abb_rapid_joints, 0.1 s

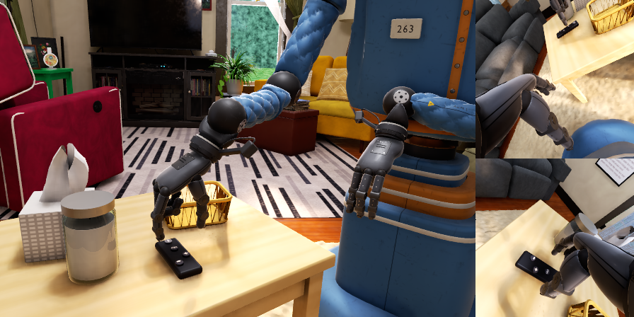R joints 33 12 -19 74 -6 -60 41, 636 -263 66, 0 0 -100, 94 -34 0, 44, tips 17 4 124, 27 86 125, 6 44 75, -13 40 67. L joints 19 7 -79 106 -23 -94 76, 279 -50 79, -12 0 -99, -99 0 12, 96, tips 17 13 122, 29 -106 123, 6 -107 125, -18 -107 121. Torso joints 192. Camera 1032 199 368, -74 -61 -27, -64 76 3
T_ROB_R: MoveAbsJ [33.1,12.3,-19.5,74.5,-6.1,-59.9,41.2], vmax, fine, tool0;
T_ROB_R: g_MoveTo 44.4;
T_ROB_R: Set_thumb [17.2,4.0,124.1];
T_ROB_R: Set_index [27.1,86.0,125.1];
T_ROB_R: Set_middle [5.6,43.7,75.0];
T_ROB_R: Set_ring [-13.1,40.3,67.0];
T_ROB_L: MoveAbsJ [18.8,7.0,-79.0,106.1,-23.3,-93.8,76.4], vmax, fine, tool0;
T_ROB_L: g_MoveTo 96.0;
T_ROB_L: Set_thumb [16.9,12.6,122.0];
T_ROB_L: Set_index [29.1,-106.0,123.5];
T_ROB_L: Set_middle [5.6,-106.9,124.6];
T_ROB_L: Set_ring [-18.0,-107.0,121.0];
Set_torso [192.2];

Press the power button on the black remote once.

T_ROB_R: MoveAbsJ [35.5,12.3,-22.6,67.1,-6.3,-54.8,44.9], vmax, fine, tool0;
T_ROB_R: g_MoveTo 42.5;
T_ROB_R: Set_thumb [17.2,6.0,124.1];
T_ROB_R: Set_index [27.5,85.7,125.1];
T_ROB_R: Set_middle [5.6,44.1,75.2];
T_ROB_R: Set_ring [-13.2,39.7,66.3];
T_ROB_L: MoveAbsJ [18.7,7.0,-79.0,105.9,-23.3,-93.7,76.4], vmax, fine, tool0;
Set_torso [193.1];
